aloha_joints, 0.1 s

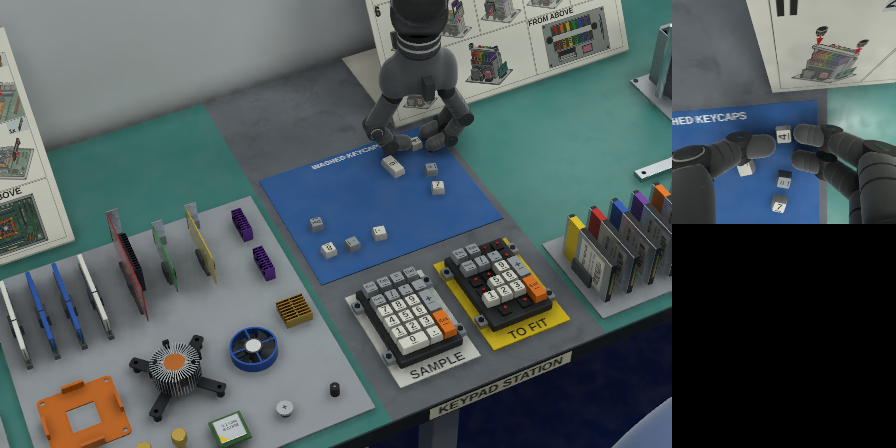R joints 106 9 -127 74 -61 24 -112, 914 -17 861, 0 -1 -100, -3 -100 1, 17, tips 0 -20 158, 15 19 160, -15 19 160. Torso joints 655. Camera -237 438 1964, 67 -19 -72, -31 -95 -3
[1.846, 0.153, -2.212, 1.292, -1.062, 0.411, -1.958, 0.11, 0.000, -0.020, 0.158, 0.015, 0.019, 0.160, -0.015, 0.019, 0.160, 0.655]

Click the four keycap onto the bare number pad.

[1.846, 0.153, -2.212, 1.291, -1.063, 0.410, -1.958, 0.05, 0.000, -0.016, 0.158, 0.015, 0.014, 0.159, -0.015, 0.014, 0.160, 0.655]
